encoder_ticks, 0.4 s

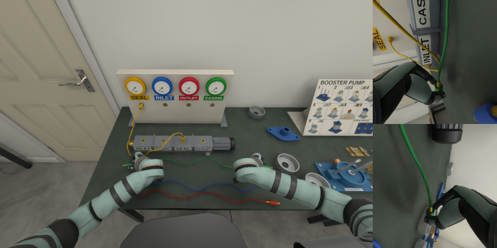R joints 13 50 -50 114 36 -134 99, 334 -385 50, -21 -74 -64, 96 -27 -1, 5, tips 13 25 104, 13 49 106, 5 37 55. L joints 21 21 -51 97 14 -127 78, 409 211 39, -1 75 -66, -100 -2 0, 5, tips 13 -26 104, 13 -51 105, 5 -37 55. Torso joints 349. Base. Head -6 47. Camera 89 -10 657, 65 -7 -75, -10 -99 0
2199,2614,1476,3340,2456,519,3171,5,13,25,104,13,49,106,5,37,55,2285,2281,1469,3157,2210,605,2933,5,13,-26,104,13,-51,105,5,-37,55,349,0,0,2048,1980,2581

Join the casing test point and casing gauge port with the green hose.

2276,2645,1447,3438,2499,495,3041,0,15,40,100,16,33,100,5,37,53,2276,2273,1572,3276,2286,594,2913,0,15,-37,101,15,-40,102,5,-38,54,349,0,0,2048,1980,2581
